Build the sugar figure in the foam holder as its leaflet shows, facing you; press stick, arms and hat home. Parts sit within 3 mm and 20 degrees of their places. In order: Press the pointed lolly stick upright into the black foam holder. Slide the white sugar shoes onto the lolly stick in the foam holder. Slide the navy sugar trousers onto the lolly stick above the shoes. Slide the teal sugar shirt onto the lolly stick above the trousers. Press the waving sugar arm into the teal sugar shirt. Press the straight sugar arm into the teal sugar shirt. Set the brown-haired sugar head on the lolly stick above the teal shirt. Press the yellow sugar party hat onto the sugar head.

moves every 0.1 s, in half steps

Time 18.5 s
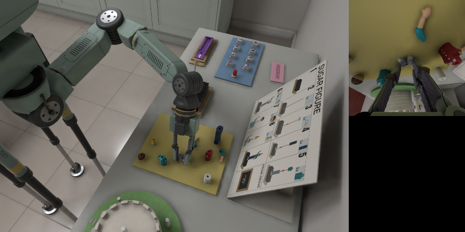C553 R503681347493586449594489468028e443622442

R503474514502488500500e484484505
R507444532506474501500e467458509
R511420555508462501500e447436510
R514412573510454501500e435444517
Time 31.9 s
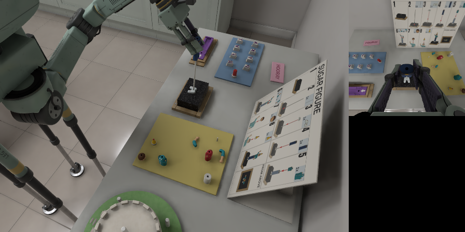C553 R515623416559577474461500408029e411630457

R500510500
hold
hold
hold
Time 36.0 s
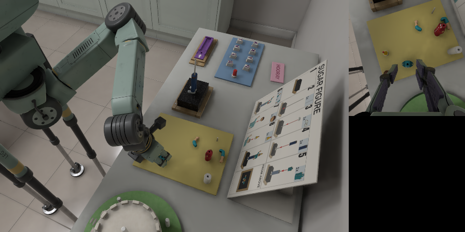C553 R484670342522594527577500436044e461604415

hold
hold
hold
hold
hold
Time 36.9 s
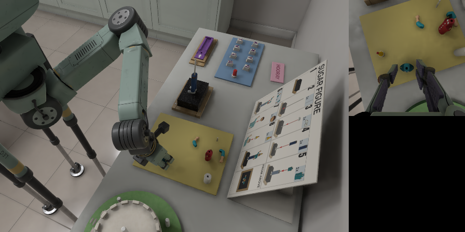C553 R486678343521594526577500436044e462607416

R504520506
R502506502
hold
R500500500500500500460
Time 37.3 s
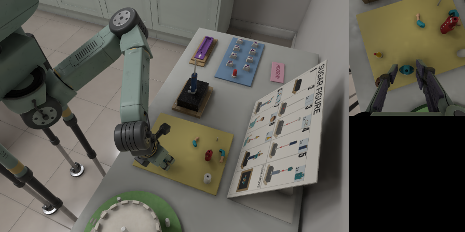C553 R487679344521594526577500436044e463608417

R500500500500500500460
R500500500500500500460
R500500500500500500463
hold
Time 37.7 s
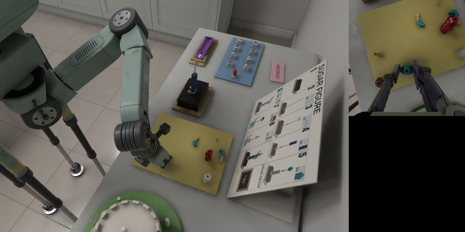C553 R487679344521594526577500436033e463608417

hold
hold
hold
R505472516500512502500
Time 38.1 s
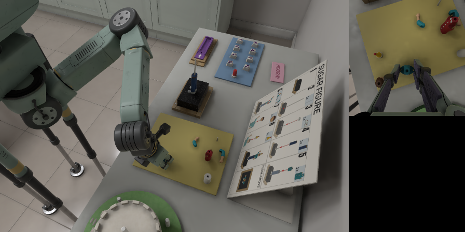C553 R487679344521594526576500435032e463608417

R513440535498526504500
R523418562496538504500
R533414582497546506500e425514586
R538412593496550504500e421528587
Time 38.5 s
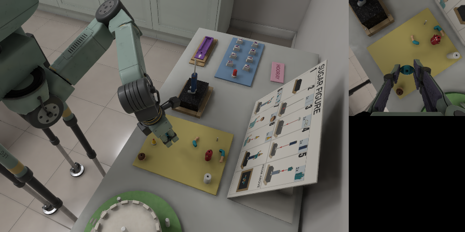C553 R492662358524596516554500416032e450608431

R538416595498550504500e426530574
R540418601500552502500e433530560
R541420603500552500500e430514548
R543424605500550498500e431500538
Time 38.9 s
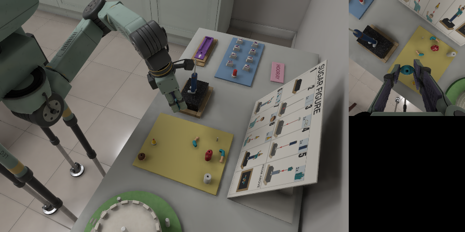C553 R500644380527596505519499402032e434614445

R543424607500550496500e448508528
R543430607500552496500e453498520
R543436607500552494500e463494513
R541442605501548492500
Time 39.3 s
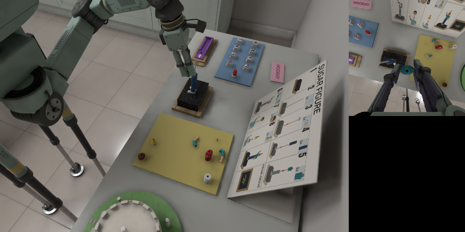C553 R509629402530595492481498402032e424614449

R538458593501542492500
R528482570501530494500e492504505
R518502545502518496500e484492503
R510506523502508498500e488490501
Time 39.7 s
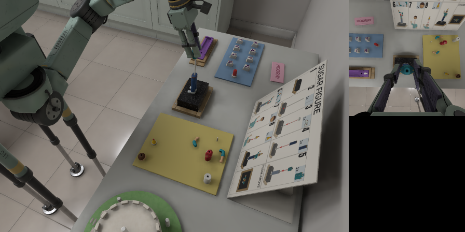C553 R514626416531594487462500407032e422615450

R505504508
R502502502
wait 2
R500500500
R500500500500502500500
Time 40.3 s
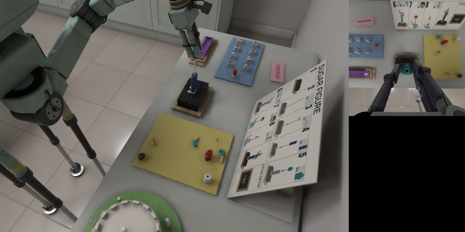C553 R514626416531594487462500408032e421614450

hold
hold
R500506500
R500512500
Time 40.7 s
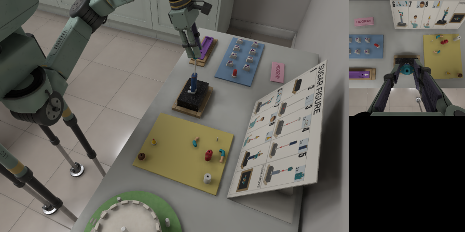C553 R514627416531594487461500408032e421615451

R500516502
R498516500
R498510500
hold
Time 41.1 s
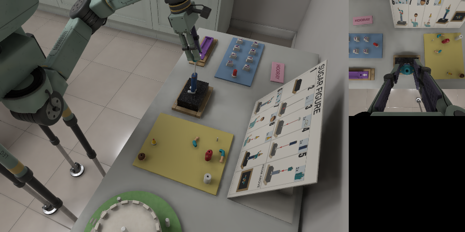C553 R514630417531594487461500408032e421616451

hold
hold
R502512498
R502526498
R502542500
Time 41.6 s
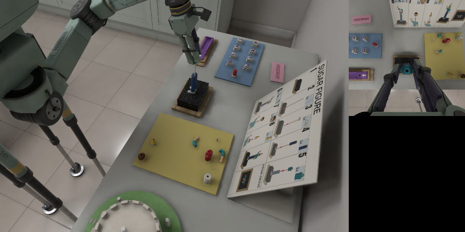C553 R514632416531594487461500408032e421618452

R500554502
R498558500
R498554500
R500538500
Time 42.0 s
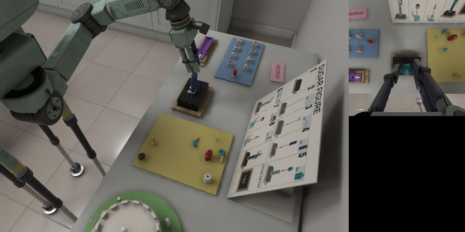C553 R514644416531594487461500408032e418624454

R500526500
R500514500
R500504500500500500512
hold
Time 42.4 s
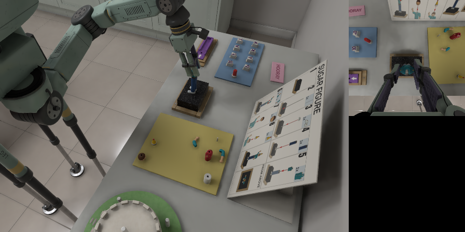C553 R514647416531594487461500408033e418626455

hold
hold
hold
hold
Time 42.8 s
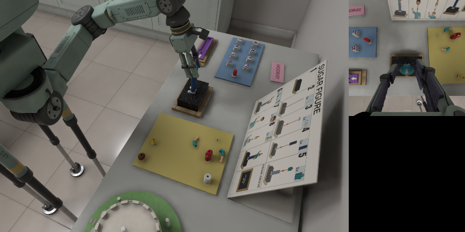C553 R514647416531594487461500408044e418626455

R492476505
R485452507
R477436510
R477434510
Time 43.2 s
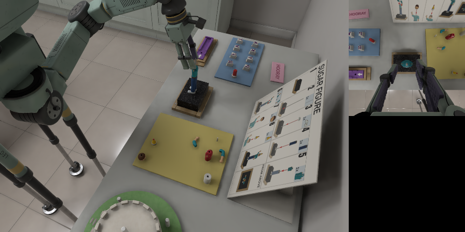C553 R511637418532594487461500408044e416622454

R481444510
R486460505
R494478502
hold
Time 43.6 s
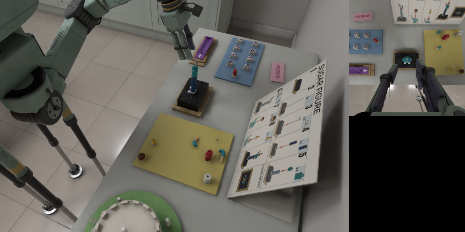C553 R508630419531594487461500408044e415617453

hold
hold
hold
B500497500
B499492500
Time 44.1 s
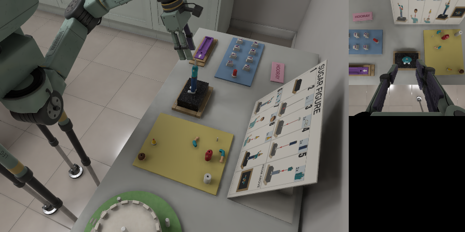C553 R508630419531594487461500408044e415617453

B499486500
B499480500
B499474501
B498469501
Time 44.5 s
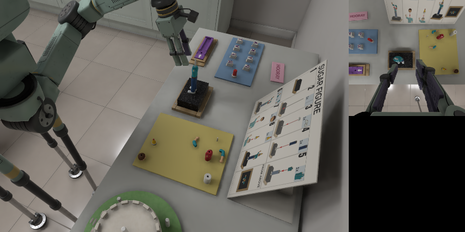C553 R504630410531594487461500408044e412617446

B498466501
B498463501
B498459501
B497458500
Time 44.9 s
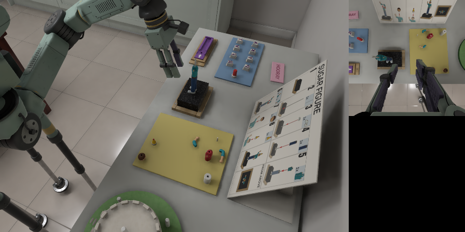C553 R497630396531594487462500408044e405617432

B497458501
B497458501
B498460501
B498460501
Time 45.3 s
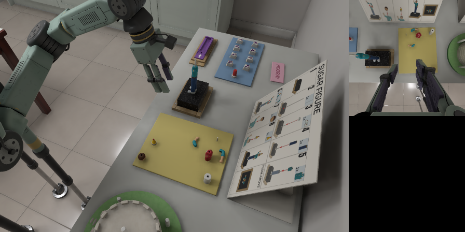C553 R489630380531594487462500408044e397617416

B498463501
B498466500
B498471500
B498476501
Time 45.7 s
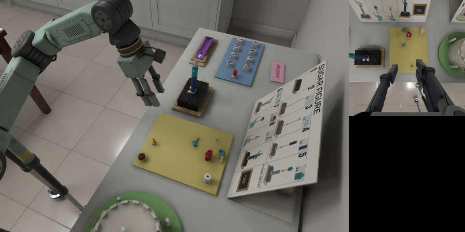C553 R483630368531594487462500408044e390617403

B499481501
B499487500
B500493500
hold
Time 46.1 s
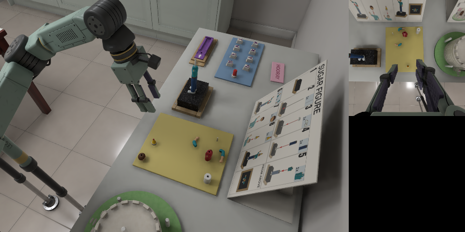C553 R481630364532594487462500407044e387617397

hold
hold
hold
hold
R512514501508518501500
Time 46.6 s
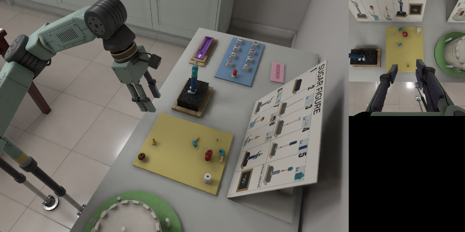C553 R481630364531594487462500407044e388617397

R526532502514538503500
R540548501520554503500
R546554503522562504494
R550556502522568504500e545498483
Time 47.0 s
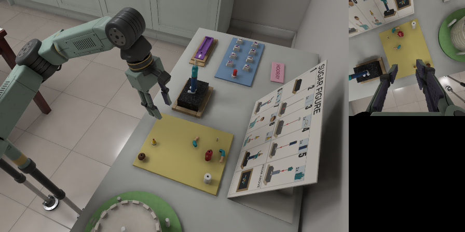C553 R489639365525596490431510428043e397621395

R548556502520566505490e543492481
R548554502518568505500
R548554502519568507492
R548556502517568507500
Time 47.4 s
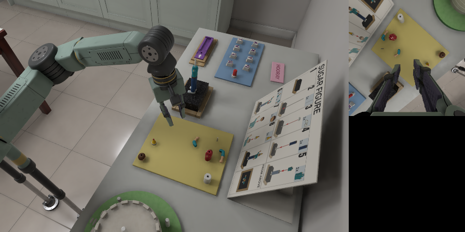C553 R499651365515599493405513472029e407621391

R548556502515570507495
R546558503513570507500
R544558503513568507500
R542560501511568509500
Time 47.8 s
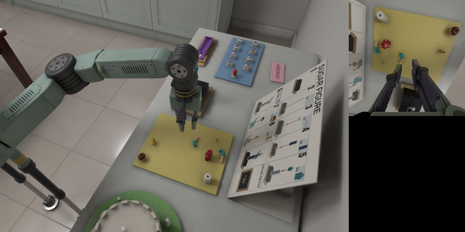C553 R509663366506600496403507523024e419626384

R536556501509564509500
R526542502506548506500
R518526501504532504500
R510514501502518502500
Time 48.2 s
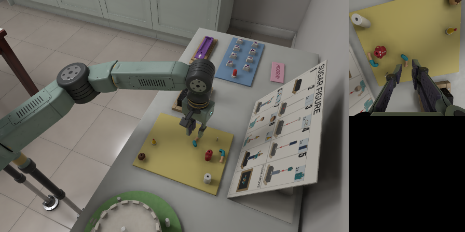C553 R515673366500600500418500557024e427629378

R504508502502508500500
hold
hold
hold
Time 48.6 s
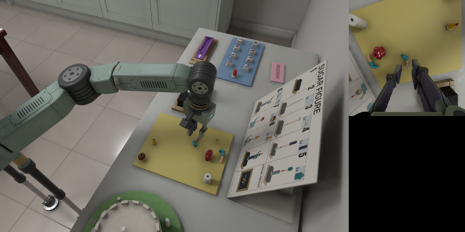C553 R516674366500600501420499560024e428629378

hold
hold
R500522498498500500500
R500542496
R500550498
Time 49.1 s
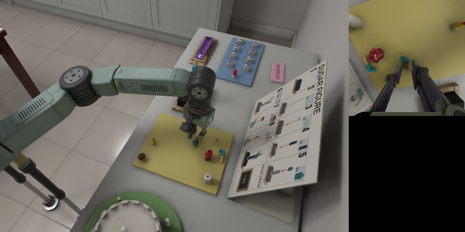C553 R515679366500600500420500560024e427632379

R500538500
R500524500
hold
R500500500
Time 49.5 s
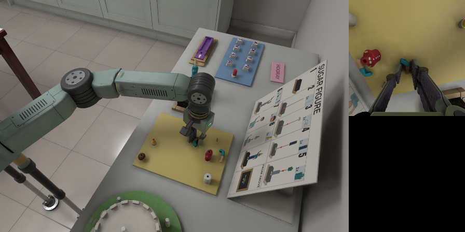C553 R515683366500600500420500560024e427634379

R500500500500500500476
hold
hold
hold
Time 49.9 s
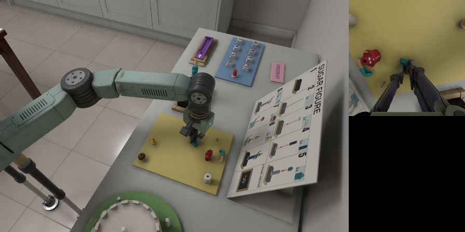C553 R515683366500600500420500560012e427634379

hold
hold
hold
hold
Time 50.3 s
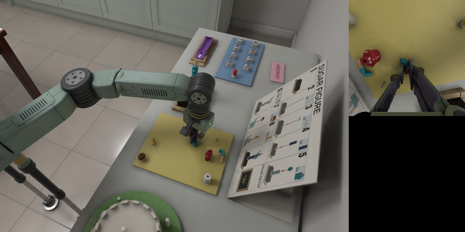C553 R515683366500600500420500560011e427634379

R498488502498484496500
R494476504493464490500
R491466509489448487500
R489466509487438485500
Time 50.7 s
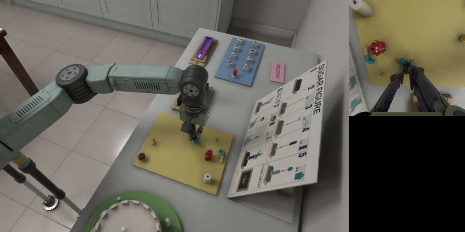C553 R514678367508600496406509534011e423633383

R487466513485432485500
R483470515481432485500
R481472519477430486500
R482474521475432488500
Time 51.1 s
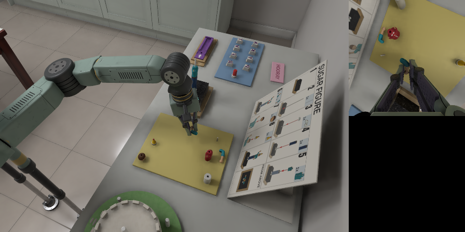C553 R511672370523597489404521482011e412634391

R480474524473432490500
R480478524471434492500e452520526
R482478525469436492500
R482480527467436492500
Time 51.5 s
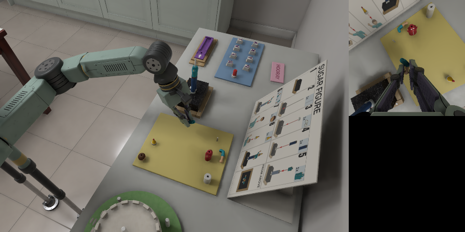C553 R506666376536592483426517435011e400637396

R482480527465436493500
R482478529461436493500
R484480531460440495500
R484482531458442497500
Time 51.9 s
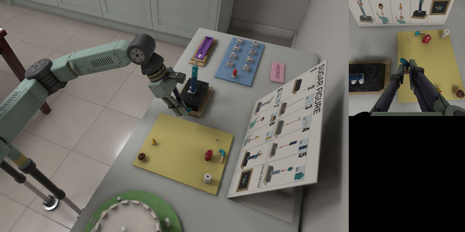C553 R503662382549584478464497407011e389642400

R484484533454442497500
R486482533454442497500
R488482533452446500500
R489484535450448502500
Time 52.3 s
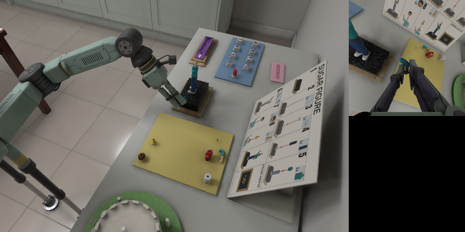C553 R500658389560575472504463407011e381647402

R491484537448450500500
R493484537446450500500
R493484537444452502500
R495484536444454504500
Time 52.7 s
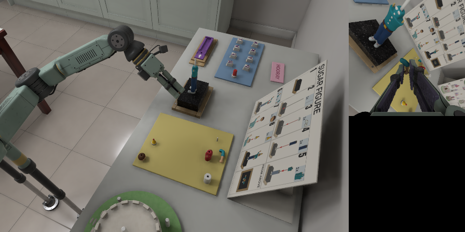C553 R498655397571563468533431436011e374653402

R497486536442458504500
R499486538440458504500
R501486538438460505500
R501484538436464505500
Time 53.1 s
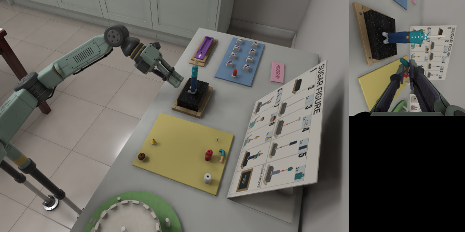C553 R498652405579550465548414485011e371658402

R503486538436468505500
R505488538436470507500
R507488538436470507500
R509486537432472507500
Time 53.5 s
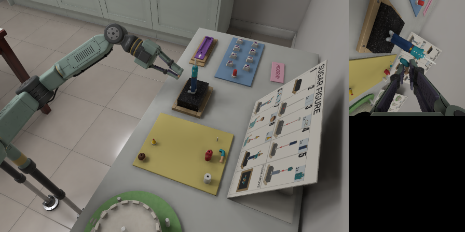C553 R499649413585536462550422537011e371661401

R511486537430476507500
R515486535430478509500
R517488535432482509500
R519488535430484507500
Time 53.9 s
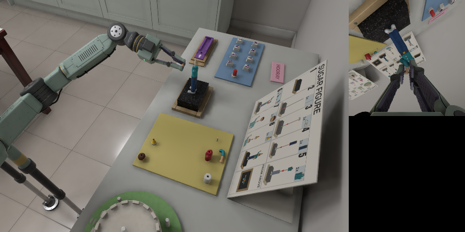C553 R501646421589521460545455577011e374663400

R522490532428486507500
R526488530428488509500
R530488524428490509500
R531488516428494509500
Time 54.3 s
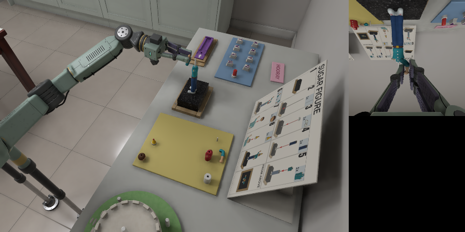C553 R507643427592505460540504592011e381664399

R534492505430498509500
R534492496434500507500
R529494490454500505500
R521496486476500504500
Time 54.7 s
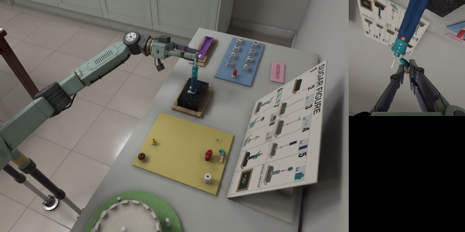C553 R514642426591493460539542582011e387666398

R513498489488500501500
R508500493
hold
hold
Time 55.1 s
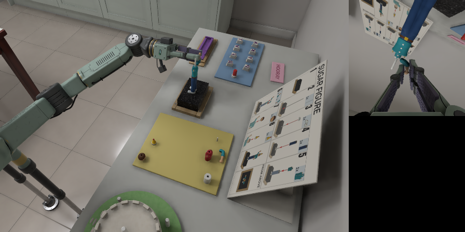C553 R515642425591492460539545580011e388667397

hold
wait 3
R498506500
R496512502
R498512502
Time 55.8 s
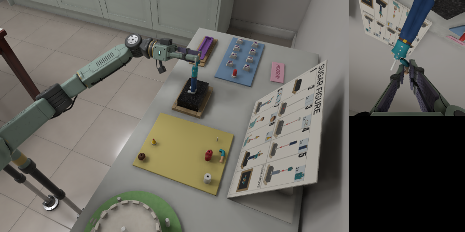C553 R515643425592492461539545580011e387667397

R500504500
hold
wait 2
R500506500
R500510500
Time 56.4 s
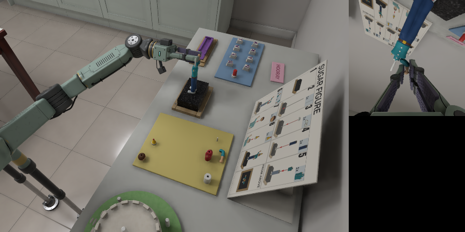C553 R515644425591492460539545580011e387668397

R500508500
hold
R502500500
R502496500
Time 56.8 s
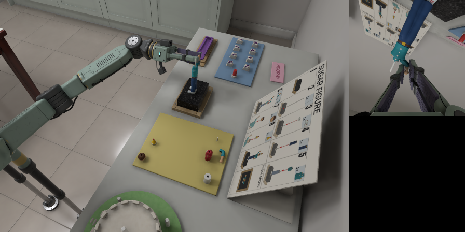C553 R515644425591492460539545580011e388668397

R500494500
hold
hold
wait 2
R500502500
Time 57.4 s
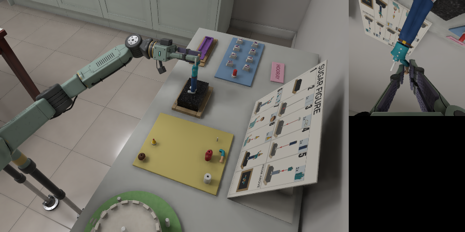C553 R515644425591492460539545580011e387667397

R500506500500500500510
hold
hold
hold
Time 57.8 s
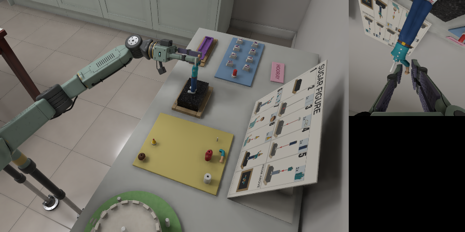C553 R515644425591492460539545580021e387668397

hold
hold
R478502506e484512499
R455504509502500502500e464516503
R446502498509500507500
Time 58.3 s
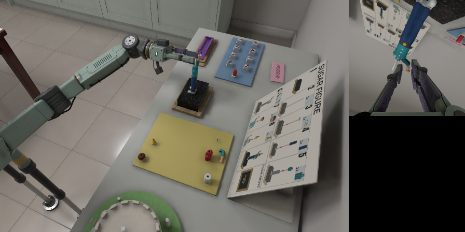C553 R510645426592493461538545581021e384670397

R452500473521500514500
R461504439540502521500
R467508408556504526503
R482512391564510527500
